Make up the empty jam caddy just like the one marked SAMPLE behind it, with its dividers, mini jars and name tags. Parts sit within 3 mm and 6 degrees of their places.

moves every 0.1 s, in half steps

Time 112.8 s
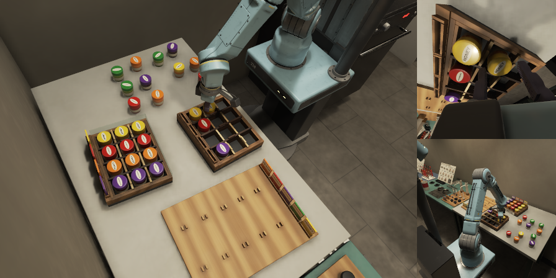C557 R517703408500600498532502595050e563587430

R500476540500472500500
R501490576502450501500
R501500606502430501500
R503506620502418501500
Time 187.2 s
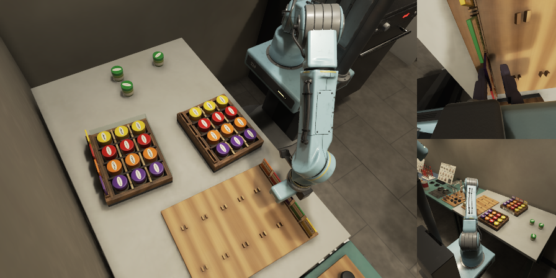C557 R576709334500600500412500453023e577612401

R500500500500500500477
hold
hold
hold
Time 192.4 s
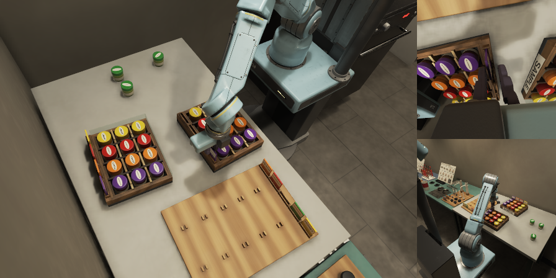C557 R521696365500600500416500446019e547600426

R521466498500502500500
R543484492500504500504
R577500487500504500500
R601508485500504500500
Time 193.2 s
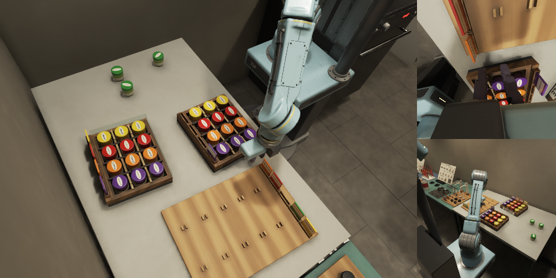C557 R558698359500600500412500452023e565593421

R564522491
R536518495
R516510499
R506504499
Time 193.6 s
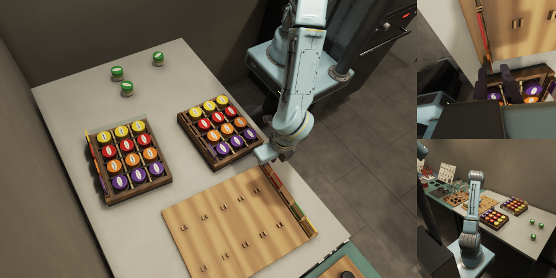C557 R565701358500600500412500453023e570594417

hold
hold
hold
R497512498
R494524495
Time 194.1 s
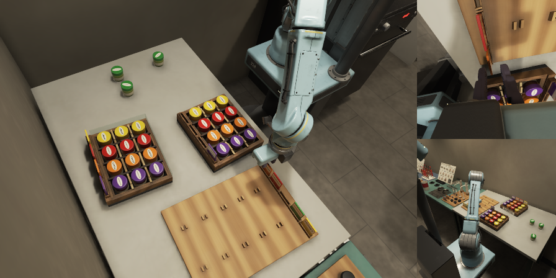C557 R565703358500600500412500453023e570595417

R495532496
R498532499
R498526499
R497516498
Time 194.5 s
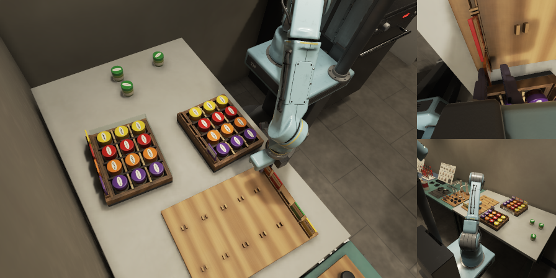C557 R564709357500600500412500453023e569599414

hold
R500502500
R500500500500502500477
hold
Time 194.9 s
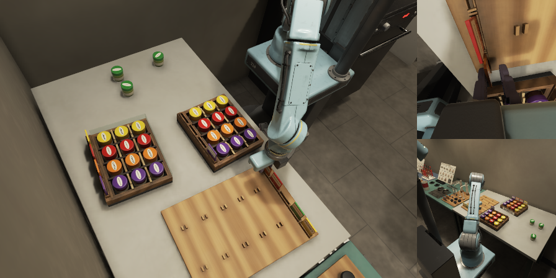C557 R564709357500600500411500454016e568599413

R500500500500500500500
hold
hold
hold
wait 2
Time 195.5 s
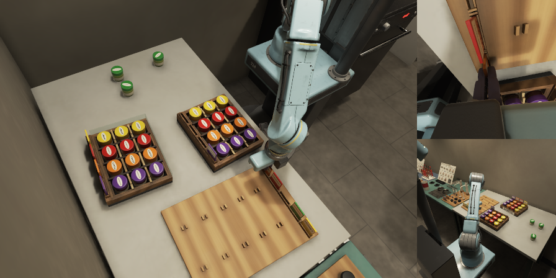C557 R564709357500600500411500454003e568599413

R500486500
R500472500
R500458500
R497452500
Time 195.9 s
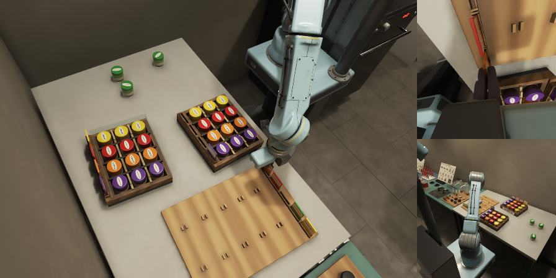C557 R564704357500600500411500454003e569596416

R480456507
R458462516500498500500
R429462525500496500500
R408456534500496500500
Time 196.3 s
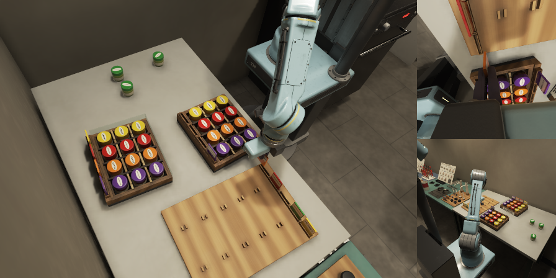C557 R555695360500600500412500452003e566592422

R393456540500496500500
R386458543500494500500
R385464541500494500500
R387472541500494500500
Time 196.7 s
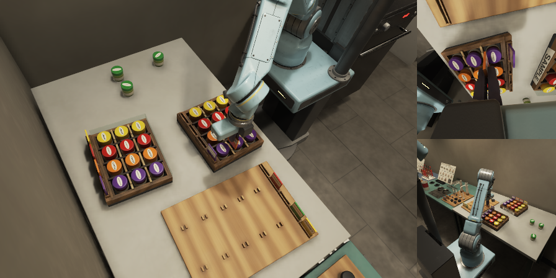C557 R532686369500600500414500449003e556589432

R397486538
R415502531500498500500
R448524519
R480542507
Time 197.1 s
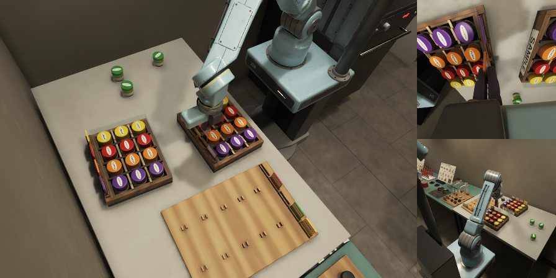C557 R514685376500600500415500447003e547592437

R494542501
R500530500
R500516500
R500510500
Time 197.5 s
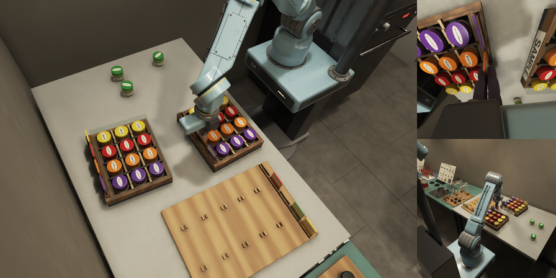C557 R513693376500600500415500447003e545595435

hold
hold
hold
hold
hold
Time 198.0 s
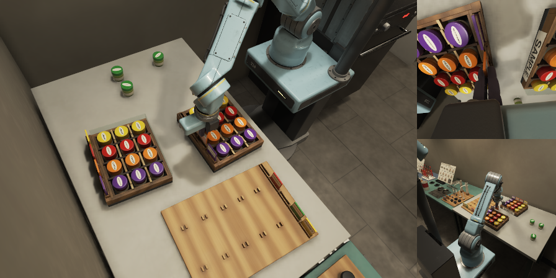C557 R513694376500600500415500447003e545595435

R502512501
R500524503
R500526503
R500522500502498501500
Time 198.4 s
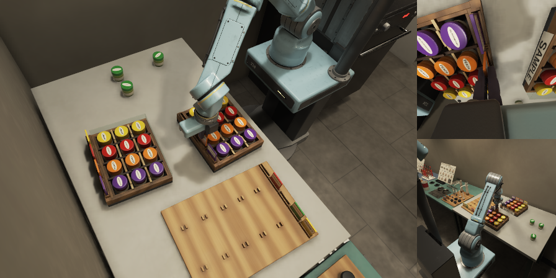C557 R513698377500600500415500447003e544597434

R500518500
R498518499500500500500
R500516500
R500512500
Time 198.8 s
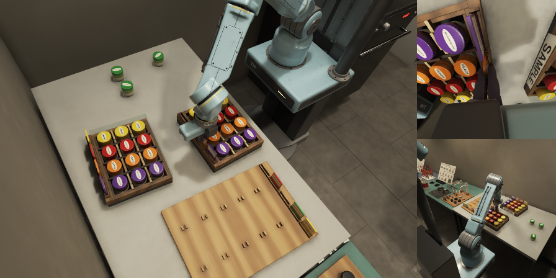C557 R513702377500600500415500447003e543599432

R500506500
hold
hold
R500502500500500500513
hold
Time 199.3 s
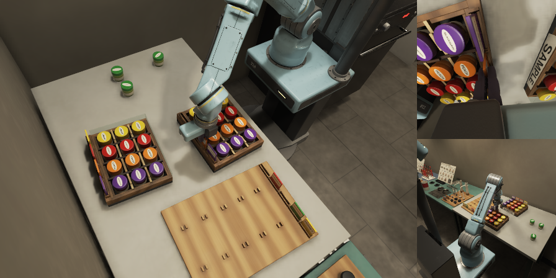C557 R513702377500600500415500447003e542599432

hold
hold
R502494501
R503484502
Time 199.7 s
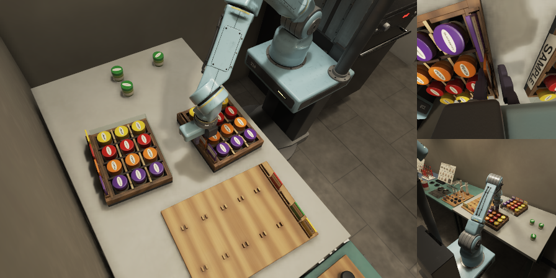C557 R513702377500600500415500447019e543599432

R506468502
R507456498
R524456488500502500504
R553468472
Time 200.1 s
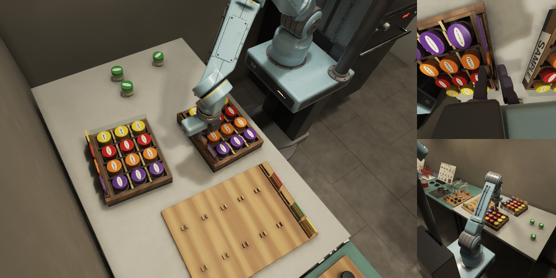C557 R515695376500600500415500447019e546594434

R582486456500502500500
R599500447502504501500
R609508441503504500500
R613514439500504500500
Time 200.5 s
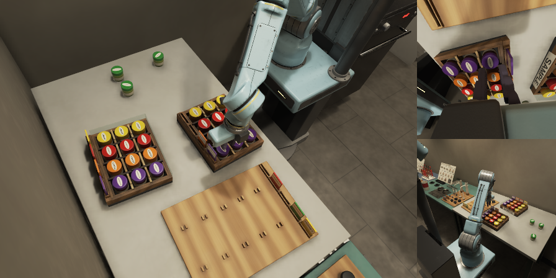C557 R533692367499600500414500449020e556593427

R611518441498504499500
R613522442500504500500
R606524444500504500500
R594528450500504500500
